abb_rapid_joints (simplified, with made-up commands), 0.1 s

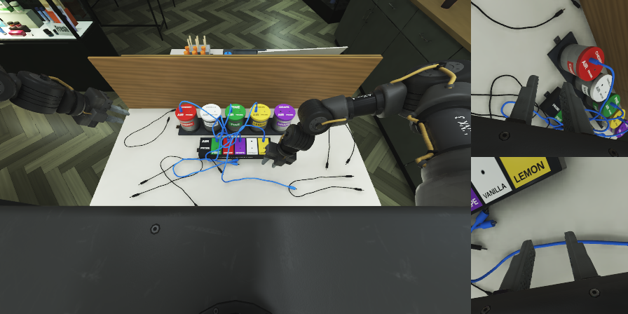R joints 83 31 -117 119 -50 -19 1, 398 -145 92, 2 26 -97, -19 -95 -26, 38. L joints 79 76 -78 116 -63 -6 -11, 507 415 264, 43 -26 -86, 54 -69 48, 28. Torso joints 832. Base. Head 0 63. Camera 113 0 708, 46 0 -89, 0 -100 0
T_ROB_R: MoveAbsJ [83.3,31.3,-116.9,119.5,-49.6,-18.5,1.0], v10, fine, tool0;
T_ROB_R: g_MoveTo 37.7;
T_ROB_L: MoveAbsJ [79.4,75.9,-78.0,115.9,-62.7,-5.8,-11.4], v10, fine, tool0;
T_ROB_L: g_MoveTo 27.9;
Set_torso [832.4];
Set_base [0.0,0.0,0.0];
Set_head [0.0,62.9];

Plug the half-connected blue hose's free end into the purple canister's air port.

T_ROB_R: MoveAbsJ [85.1,27.8,-119.4,120.1,-54.5,-17.6,-10.0], v150, fine, tool0;
T_ROB_L: MoveAbsJ [79.4,75.9,-78.0,115.9,-62.6,-5.8,-11.5], v10, fine, tool0;
